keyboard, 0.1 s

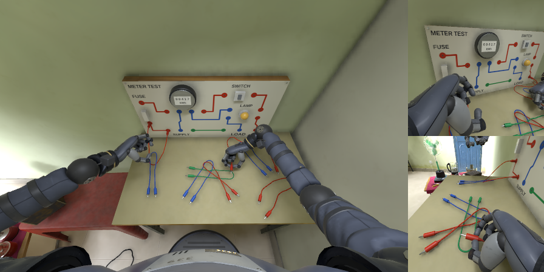R 128 659 329, -14 82 -55, -97 0 25, 1, tips 18 34 106, 20 56 108, 7 44 66, -10 41 58, -22 40 53. L -202 503 325, 67 72 19, 0 26 -97, 16, tips 17 -25 106, 17 -69 108, 7 -43 74, -10 -40 66, -21 -39 60. Base. Head 0 52. Camera 694, 0 78 62, 100 0 0

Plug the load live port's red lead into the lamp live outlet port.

R> d3 r6 w2 k1 e4 x1
